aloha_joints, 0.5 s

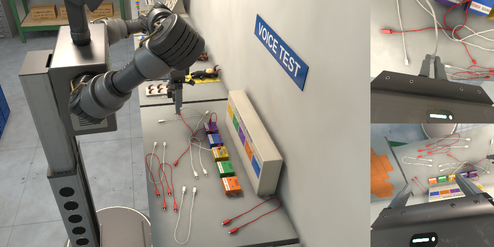R joints 136 31 -94 136 -73 41 -160, 343 -176 474, 0 0 -100, 0 100 0, 110. L joints 86 39 -112 120 -61 -16 -17, 421 219 127, 4 -14 -99, -8 -99 13, 12. Torso joints 840. Base. Camera 181 -1137 1086, 16 78 -60, 98 -20 0
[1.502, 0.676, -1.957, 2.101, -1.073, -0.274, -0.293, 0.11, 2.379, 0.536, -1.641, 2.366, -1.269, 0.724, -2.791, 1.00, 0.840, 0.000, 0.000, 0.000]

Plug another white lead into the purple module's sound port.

[1.238, 0.744, -1.911, 2.077, -0.372, -0.950, -1.083, 0.00, 2.379, 0.534, -1.639, 2.369, -1.268, 0.723, -2.787, 1.00, 0.841, 0.000, 0.000, 0.000]
